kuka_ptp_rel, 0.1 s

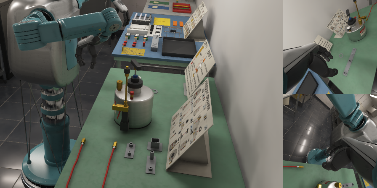R joints 129 73 -112 108 136 -112 -111, 306 -356 396, 0 1 -100, -90 44 0, 34, tips 15 22 124, 24 71 125, 7 71 126. L joints 121 102 -93 138 98 -72 8, 336 337 384, 0 0 -100, -87 50 0, 39, tips 15 -20 124, 23 -74 126, 6 -74 125. Torso joints 323. Base. Camera 598 -1424 868, -5 88 -48, 99 10 6

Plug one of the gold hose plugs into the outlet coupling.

R: PTP_REL {A1 6.27, A2 -1.12, A3 -7.42, A4 1.95, A5 -0.85, A6 -0.43, A7 -6.69}
R: GRIP(34.1)
L: PTP_REL {A1 0.05, A2 -0.03, A3 0.08, A4 0.01, A5 0.06, A6 -0.08, A7 0.06}
L: GRIP(39.6)
